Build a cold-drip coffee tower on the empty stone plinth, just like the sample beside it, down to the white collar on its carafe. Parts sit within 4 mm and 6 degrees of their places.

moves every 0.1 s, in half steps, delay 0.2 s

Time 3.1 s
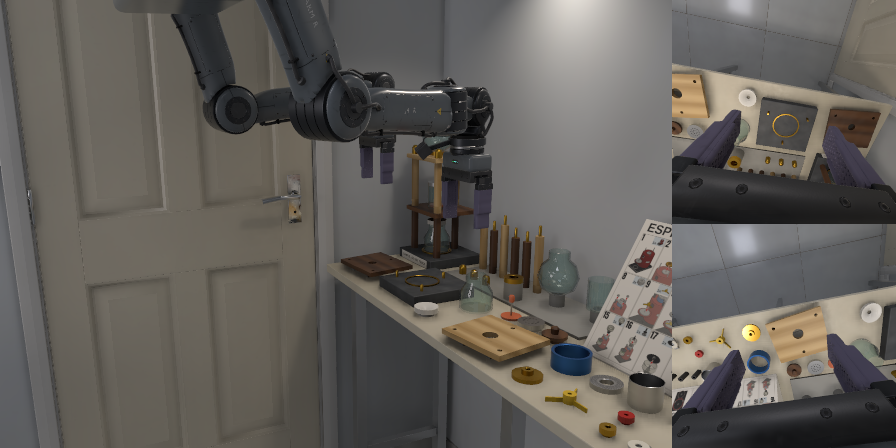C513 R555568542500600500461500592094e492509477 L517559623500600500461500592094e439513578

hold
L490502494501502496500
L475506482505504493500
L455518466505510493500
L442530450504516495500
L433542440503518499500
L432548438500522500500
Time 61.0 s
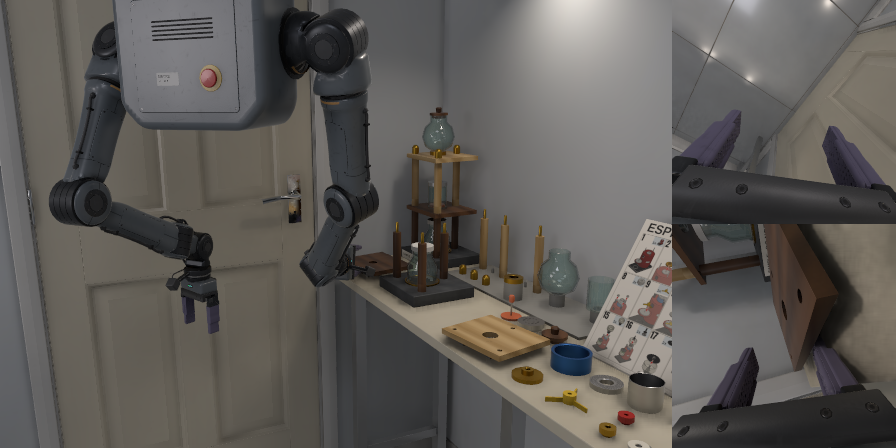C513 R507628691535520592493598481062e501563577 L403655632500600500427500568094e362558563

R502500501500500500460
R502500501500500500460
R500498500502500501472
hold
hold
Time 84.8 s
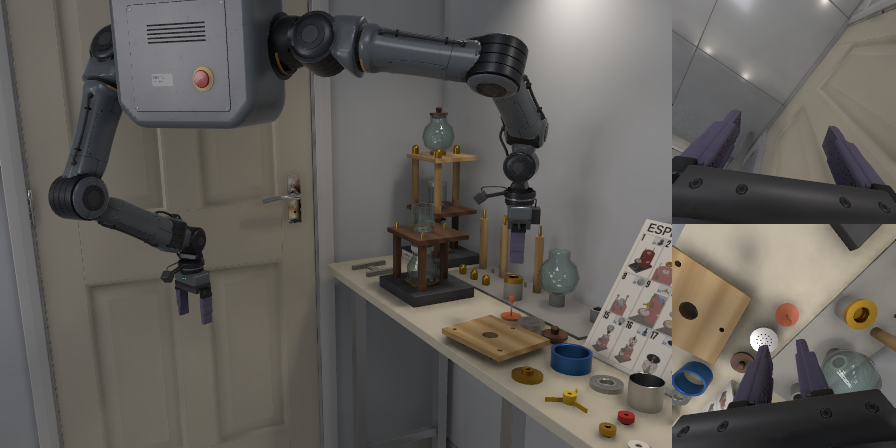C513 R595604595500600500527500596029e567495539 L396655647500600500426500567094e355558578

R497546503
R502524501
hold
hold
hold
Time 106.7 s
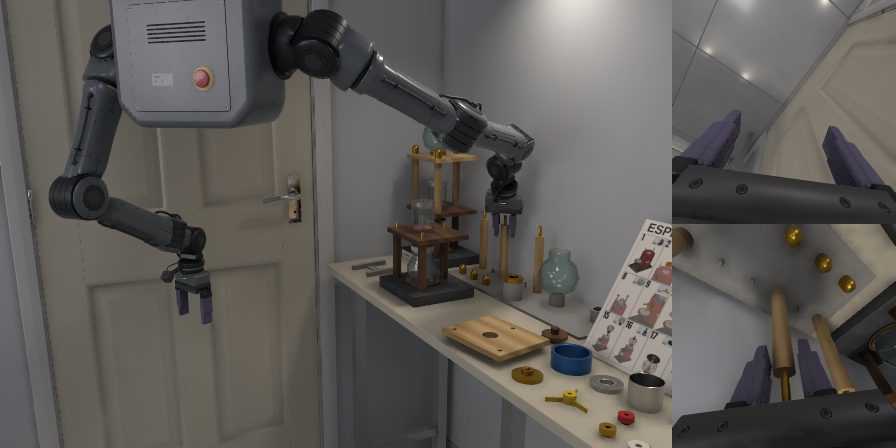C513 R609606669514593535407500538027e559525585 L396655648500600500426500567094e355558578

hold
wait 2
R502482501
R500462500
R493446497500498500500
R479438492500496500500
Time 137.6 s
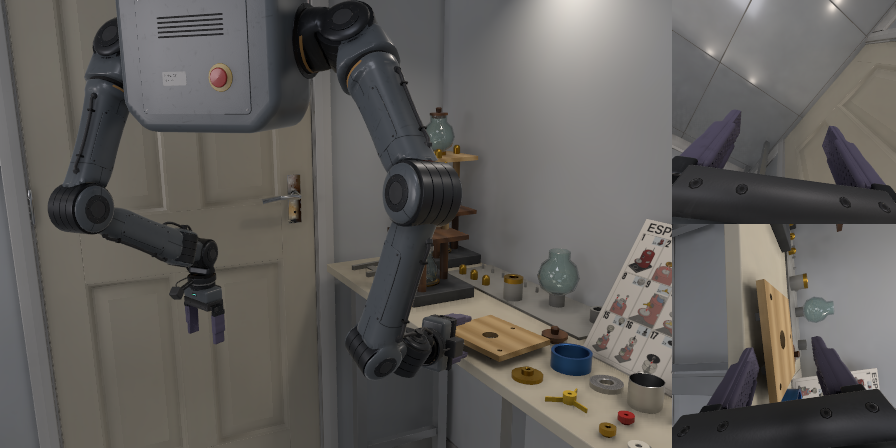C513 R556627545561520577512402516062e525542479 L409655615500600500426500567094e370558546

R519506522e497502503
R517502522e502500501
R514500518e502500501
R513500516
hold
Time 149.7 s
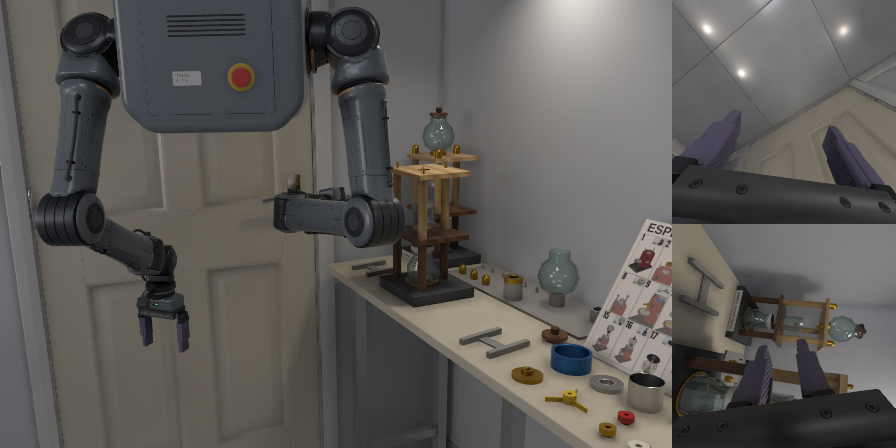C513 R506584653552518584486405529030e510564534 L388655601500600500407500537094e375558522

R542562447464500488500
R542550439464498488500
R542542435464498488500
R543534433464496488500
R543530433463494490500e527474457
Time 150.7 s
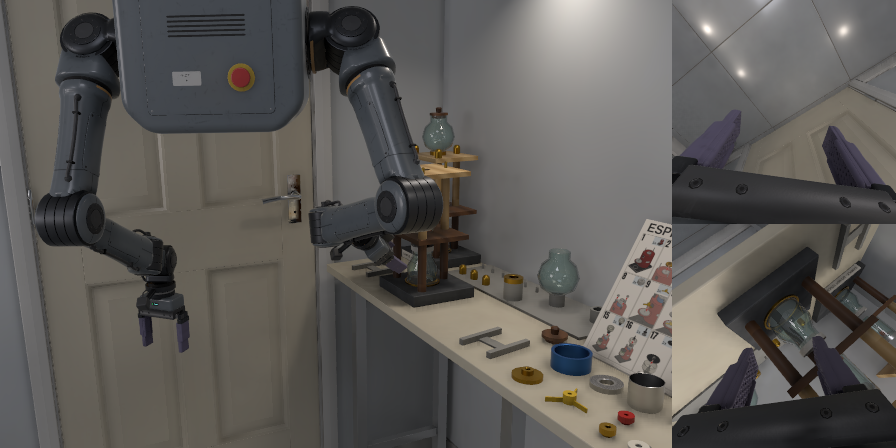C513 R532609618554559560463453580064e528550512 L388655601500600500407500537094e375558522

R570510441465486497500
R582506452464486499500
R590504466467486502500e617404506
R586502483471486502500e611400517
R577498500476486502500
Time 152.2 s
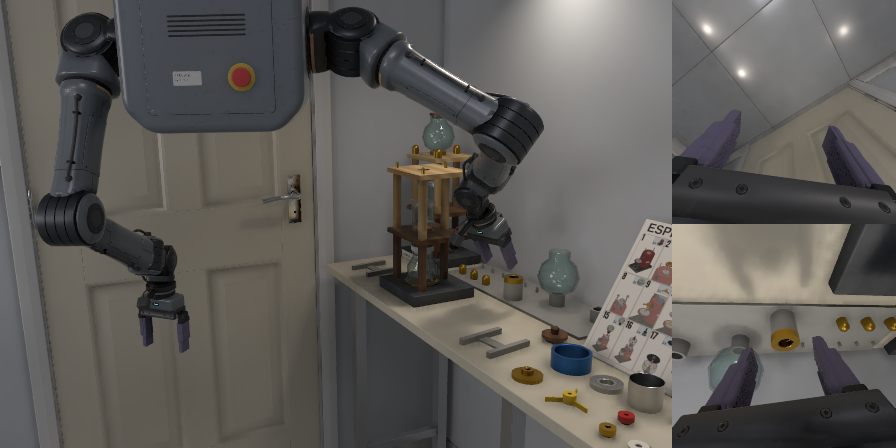C513 R595610618540586531439500579064e568523521 L388655601500600500407500537094e375558522

R513506511
hold
hold
R505514504
R512530509
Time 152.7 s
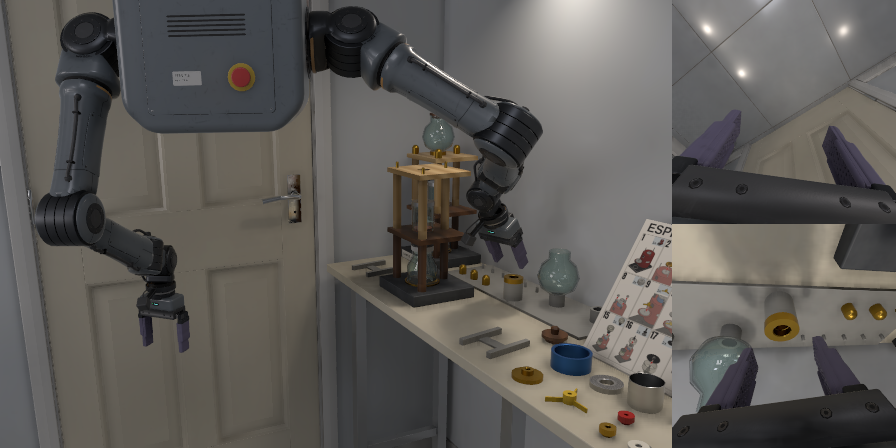C513 R601612623540586531439500579064e570525528 L388655601500600500407500537094e375558522

R515536512e503510525
R517536513
R515532512
R512526509
R507516505
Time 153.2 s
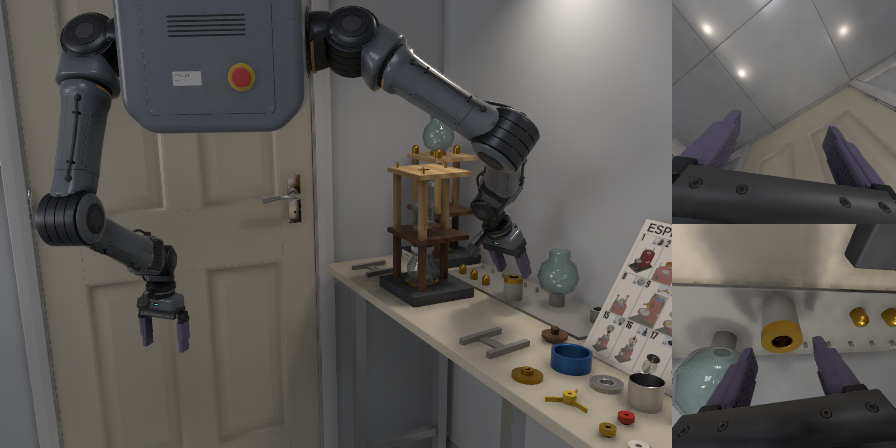C513 R604620626540586531439500579064e570527532 L388655601500600500407500537094e375558522

R502504501
hold
R500500500498500499460
R500500500498500499460
R499500502500500500460
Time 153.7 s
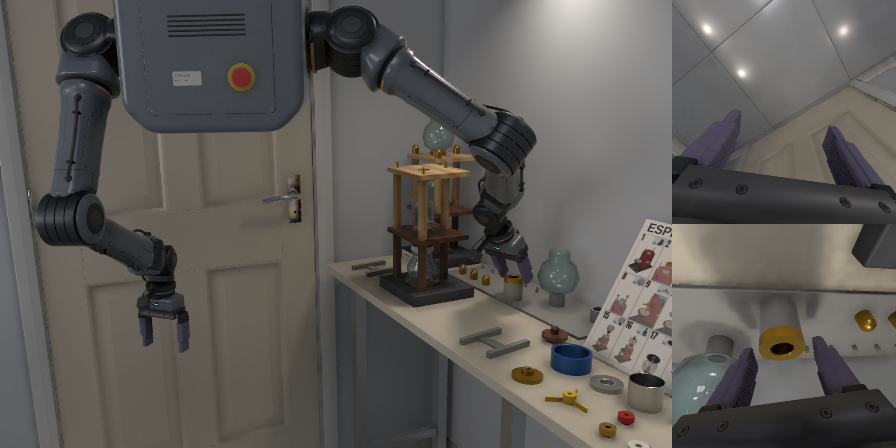C513 R606623626540586531439500579064e569529535 L388655601500600500407500537094e375558522

R500500500
R500500500500500500460
R500500500500500500490
R500500500500500500490
R500500500500500500490
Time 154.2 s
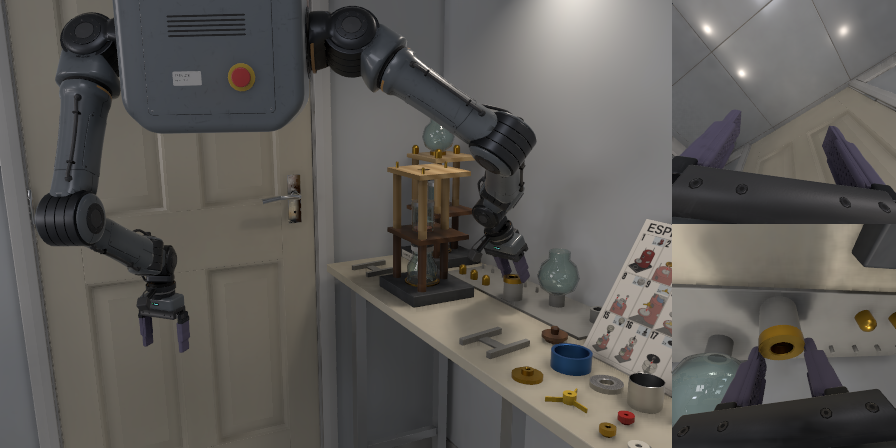C513 R606623627540586531439500579044e569530535 L388655601500600500407500537094e375558522

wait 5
R500482500
R500462500
R501450498
R500444500500498500500e513474488
R497428503500490500500e516464485
R495414507500482500500e516460480
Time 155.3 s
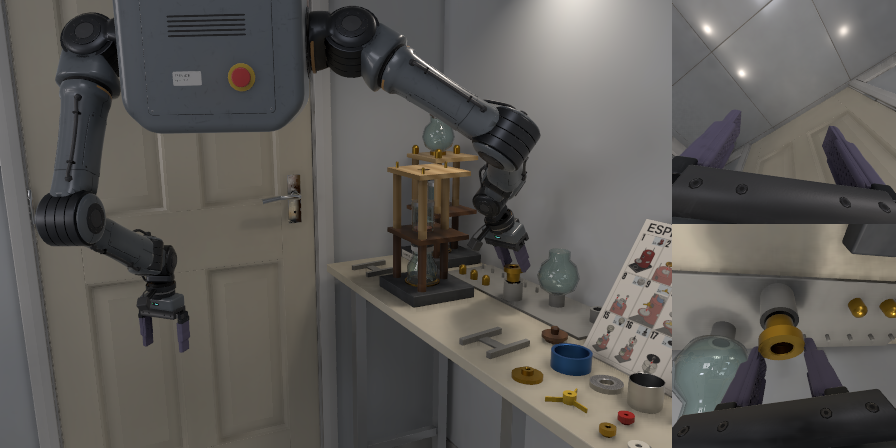C513 R605615626540586531438500579044e570527533 L388655601500600500407500537094e375558522

R490404509500476500500e516456480
R484398513500470500500
R481396516500466500500
R480398520499464502500e506484496
R478402524499462502500e504498506
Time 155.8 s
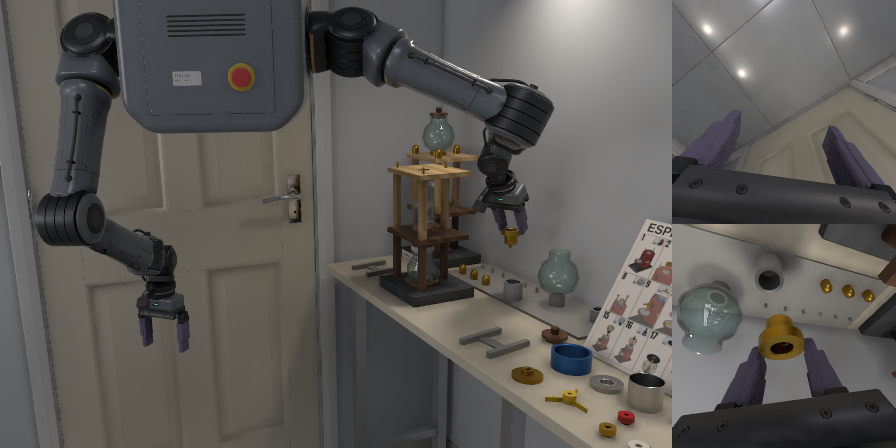C513 R602590629532586539423500564044e574516528 L388655601500600500407500537094e375558522

R476406525500462500500
R475410527500462500500
R472412528500464500500e523462524
R467414530500464500500e524458526
R461418530500462500500e521464534
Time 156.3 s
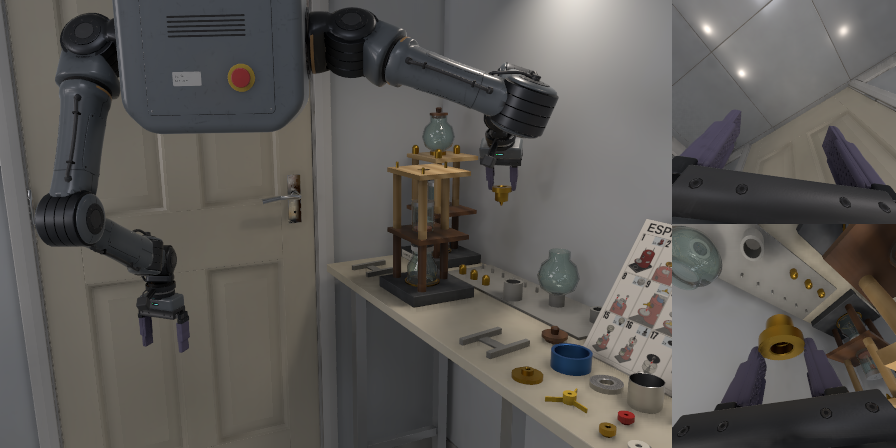C513 R596564635517587547406500534044e577513529 L388655601500600500407500537094e375558522

R450424530500462500500e519470535
R437430530500462500500e518470537
R423442528500462500500e516472536
R411456526500462500500e514472531
R400472520500464500500
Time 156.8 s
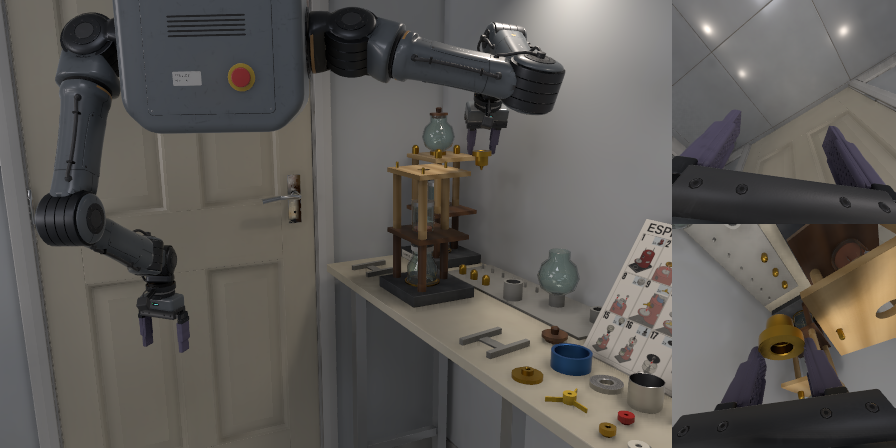C513 R582544643500587550400500499044e582503537 L388655601500600500407500537094e375558522

R395486518499466502500
R396500514499470502500
R407510509501474503500
R434518505502482501500
R463520503502488501500
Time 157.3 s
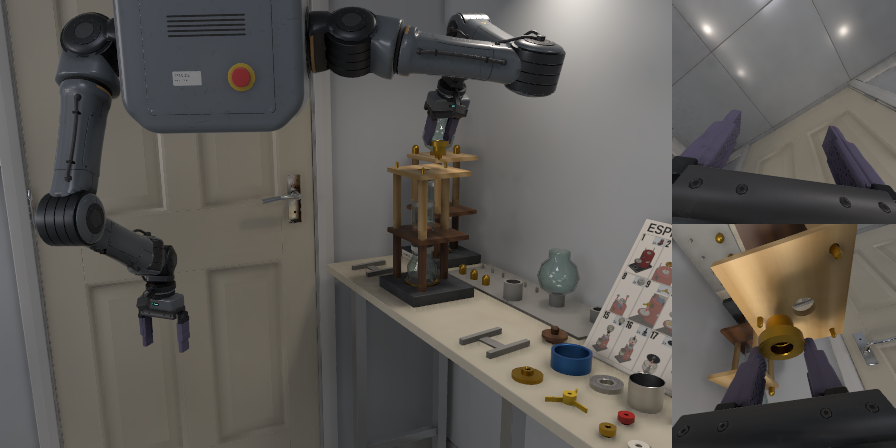C513 R555539647485587547405500468044e585496547 L388655601500600500407500537094e374558522

R486512503
hold
hold
hold
R500504500
R500508500
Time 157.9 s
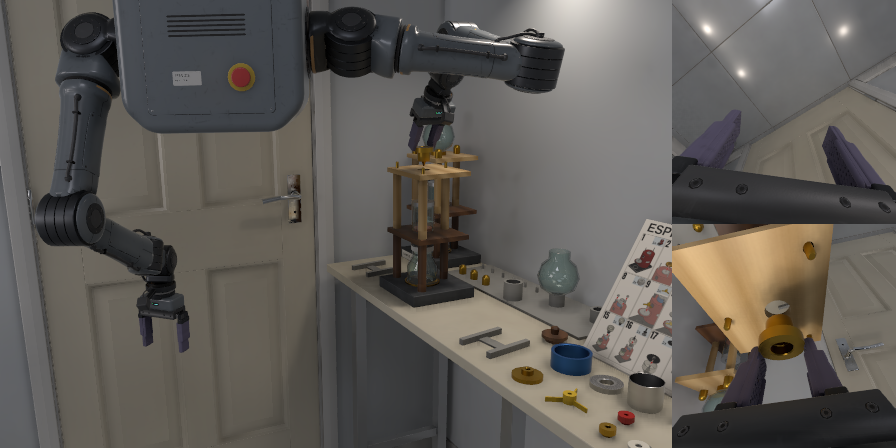C513 R547543648480586546408500461044e586494549 L388655601500600500407500537094e375558522

R500510500499500502500
R499510502
R501510503
R502510501
R501510498
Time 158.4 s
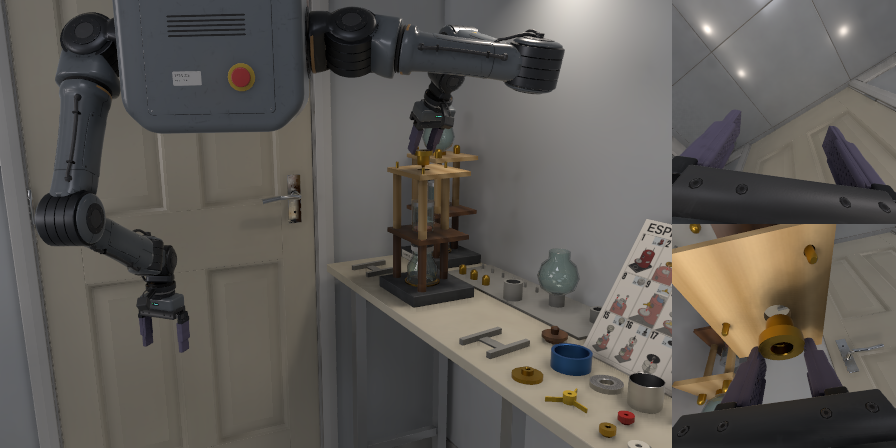C513 R547545648480586546408499461044e586495548 L388655601500600500407500537094e375558522

R500510500
R500510500
R500510500
R500510500
R500508500
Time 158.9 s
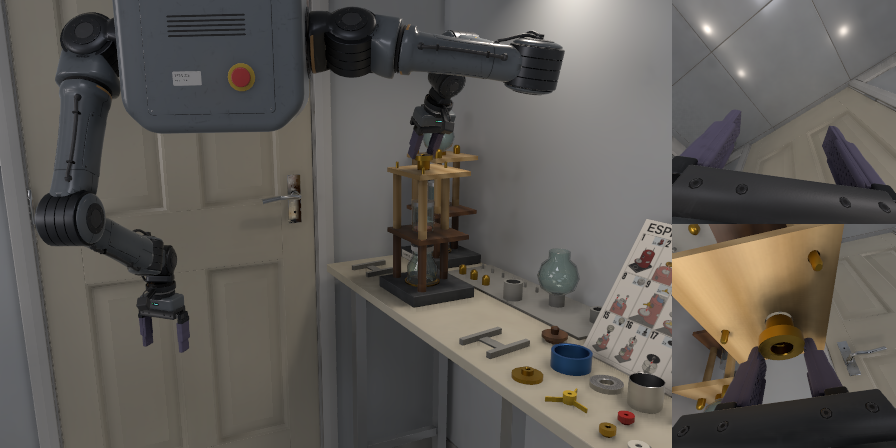C513 R547548648480586546408499461044e586495548 L388655601500600500407500537094e375558522

R500508500
R500510500
R500510500
R500510500
R500510500
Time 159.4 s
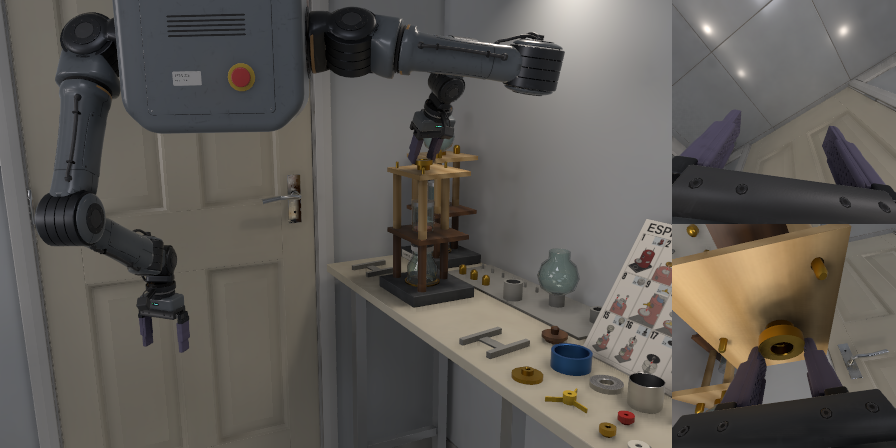C513 R547551648480586546408499461044e585496547 L388655601500600500407500537094e375558522

R500510500
R500508500
R500508500
hold
hold
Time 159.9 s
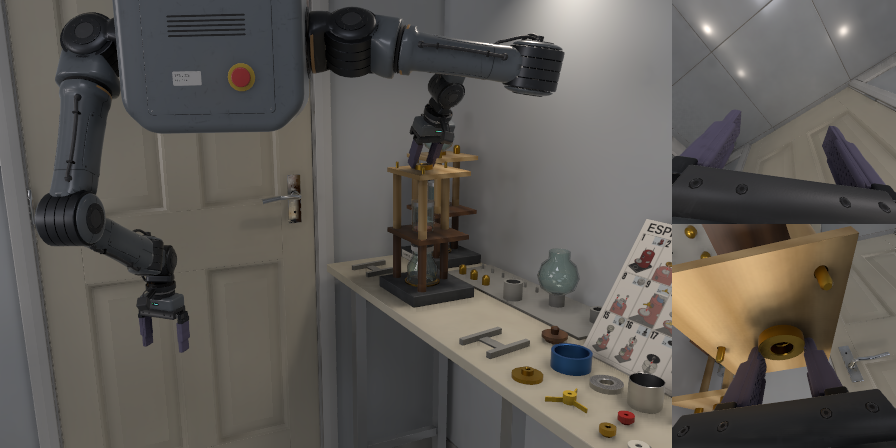C513 R547554648480586546408499461044e585496547 L388655601500600500407500537094e375558522

hold
R500502500500500500516
hold
hold
hold
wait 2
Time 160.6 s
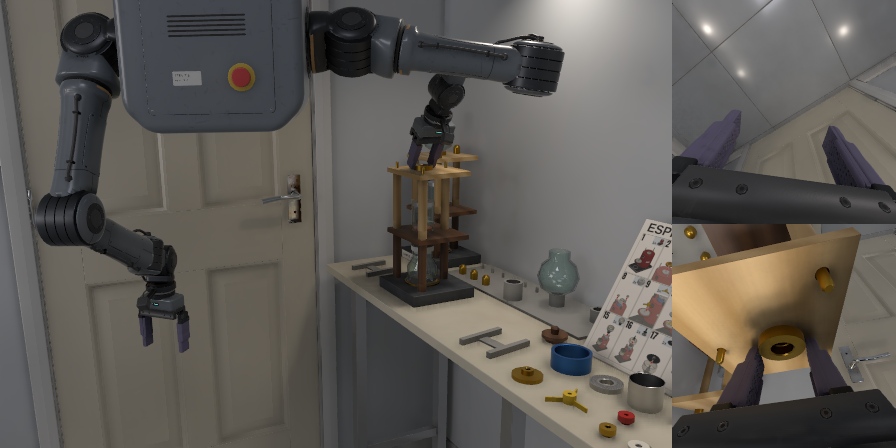C513 R547554648480586546408499461056e585496547 L388655601500600500407500537094e375558522

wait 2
R504482489
R510462478
R514454475
R517454477
R533466487502502501500
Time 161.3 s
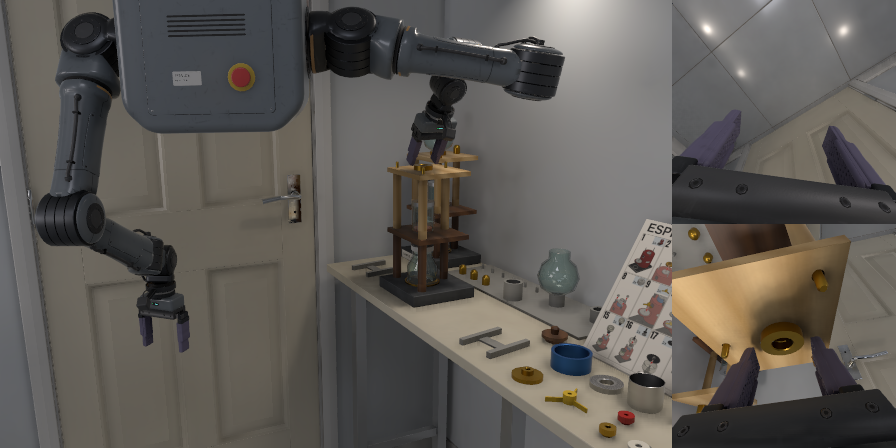C513 R548550646480586546408499461060e585498545 L388655601500600500407500537094e375558522

R554480499504504501500
R578494508506506502500e494512483
R597506516509508504477e493512480
R606520519511510504500e491518479
R603530522514510503500e492516486
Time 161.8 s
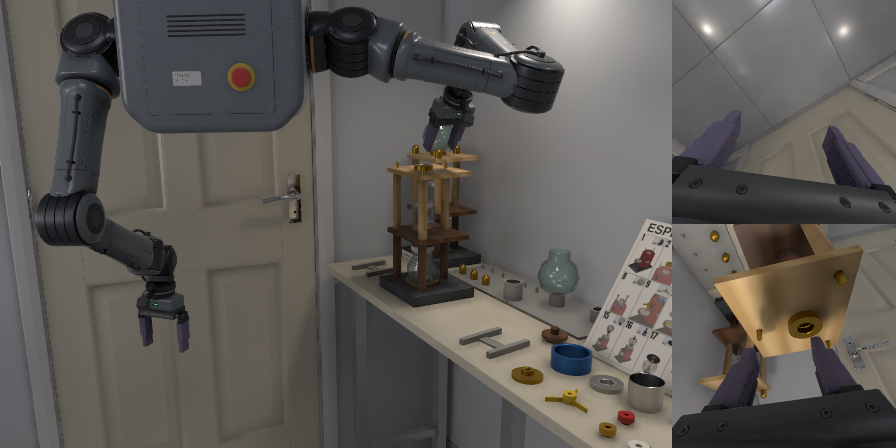C513 R563543644480584550407499464060e582503539 L388655601500600500407500537094e375558522

R598544523514512503500e492514486
R591558520514512503500
R577574517516512502500
R561588513516512502500
R543598510515512501500
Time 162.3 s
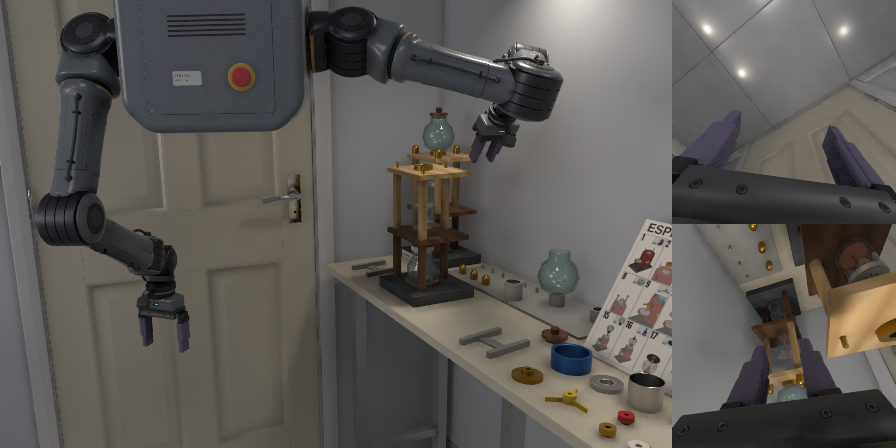C513 R588553649481577561404499472037e581507537 L388655601500600500407500537094e375558522

R529604509515512501500
R513608505515512501500e479544492
R499610502512510502500e477548498
R489608502508508501500
R480608503506506500500
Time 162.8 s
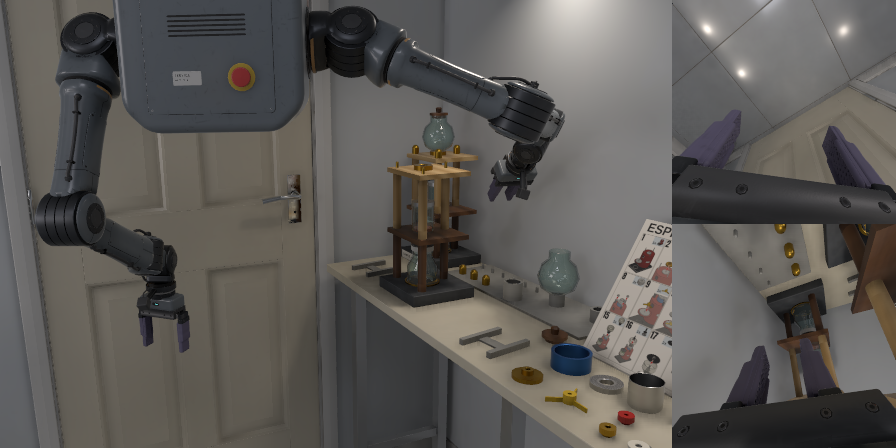C513 R599579652487568572402500482037e577517535 L388655601500600500407500537094e374558522

R473608505
R467606507
R466602517
R467592524
R477568527
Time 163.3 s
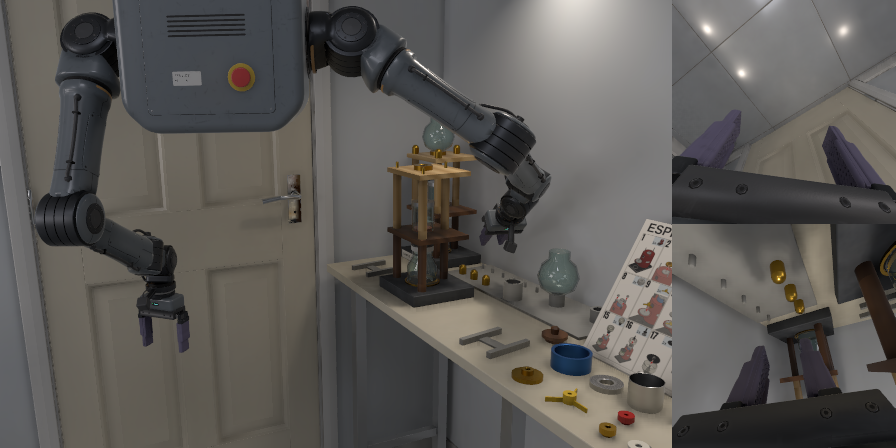C513 R594609653489564576401500486037e569531539 L388655601500600500407500537094e374558522

R486544525
R495520513
R499504504
hold
hold
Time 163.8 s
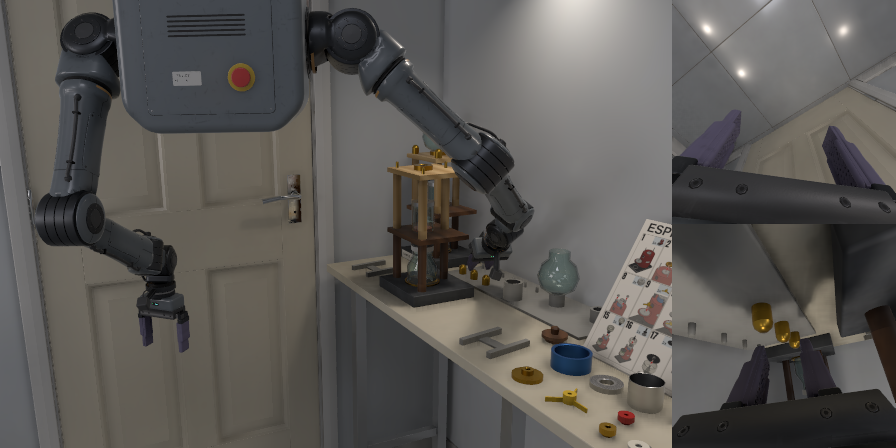C513 R588625659489564576401500486037e564540550 L388655601500600500407500537094e374558522

R499510513
R497522525
R494526532
R496526533
R498524527
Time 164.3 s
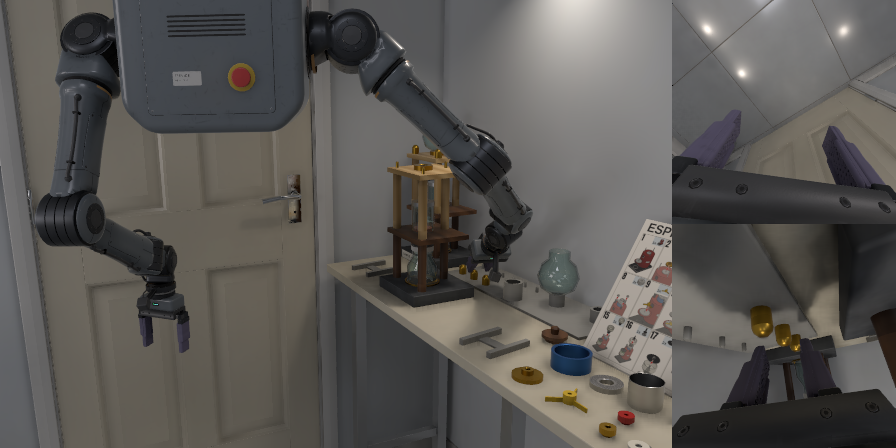C513 R588627661489564576401500486037e563542553 L388655601500600500407500537094e375558522

R498520523
R498510512
hold
hold
R500500500500500500463
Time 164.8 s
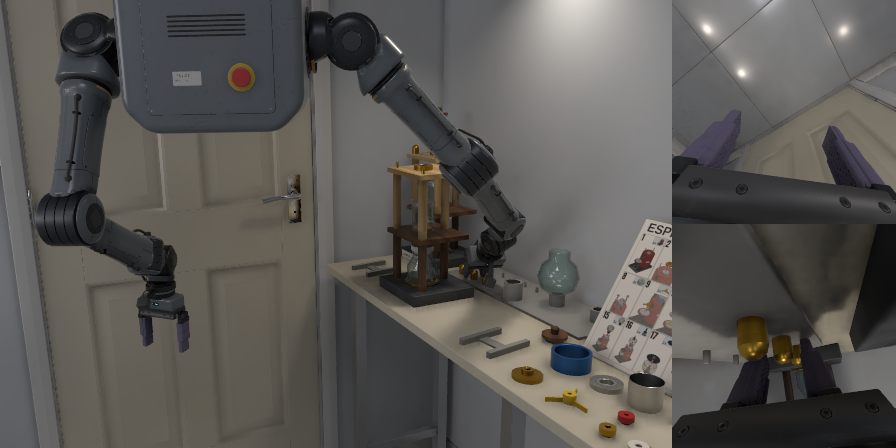C513 R587633668489564576401500486037e560544563 L388655601500600500407500537094e374558522

hold
R500500500
hold
hold
hold
